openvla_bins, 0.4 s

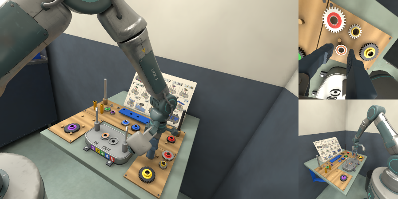R 6 234 585, -18 91 36, -30 30 -90, 41. Base. Camera 503, 16 -88 -45

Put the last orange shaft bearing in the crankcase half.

127 139 135 128 128 128 117 128 128 128
